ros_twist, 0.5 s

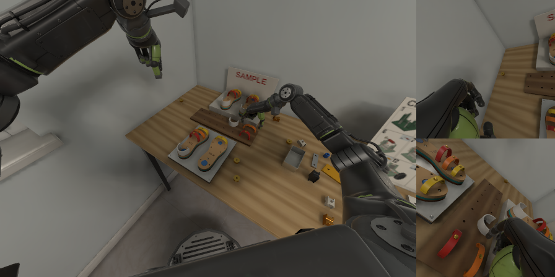R 564 -330 56, 0 0 -100, 70 71 0, 51, tips 15 2 124, 15 91 125, 6 44 74, -10 40 66, -22 40 59. L 571 46 331, 0 0 -100, -100 0 0, 16, tips 17 -25 106, 17 -69 107, 6 -44 74, -10 -40 66, -21 -39 59. Base. Head -11 49. Camera 100 -17 534, 64 -13 -75, -20 -98 0

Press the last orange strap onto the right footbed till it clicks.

right_twist: {linear: {x: 0.000, y: 0.001, z: -0.051}, angular: {x: 0.00, y: 0.00, z: 0.00}}
right_gripper: {position: 0.051}
right_thumb: {thumb_x: 0.000, thumb_y: 0.000, thumb_z: 0.000}
right_index: {index_x: 0.000, index_y: 0.000, index_z: 0.000}
right_middle: {middle_x: 0.000, middle_y: 0.000, middle_z: 0.000}
right_ring: {ring_x: 0.000, ring_y: 0.000, ring_z: 0.000}
right_little: {little_x: 0.000, little_y: 0.000, little_z: 0.000}
left_twist: {linear: {x: 0.000, y: 0.000, z: 0.000}, angular: {x: 0.00, y: 0.00, z: 0.00}}
left_gripper: {position: 0.016}
left_thumb: {thumb_x: 0.000, thumb_y: 0.000, thumb_z: 0.000}
left_index: {index_x: 0.000, index_y: 0.000, index_z: 0.000}
left_middle: {middle_x: 0.000, middle_y: 0.000, middle_z: 0.000}
left_ring: {ring_x: 0.000, ring_y: 0.000, ring_z: 0.000}
left_little: {little_x: 0.000, little_y: 0.000, little_z: 0.000}
cmd_vel: {linear: {x: 0.000, y: 0.000}, angular: {z: 0.000}}
head: {pan: 0.00, tilt: 0.00}
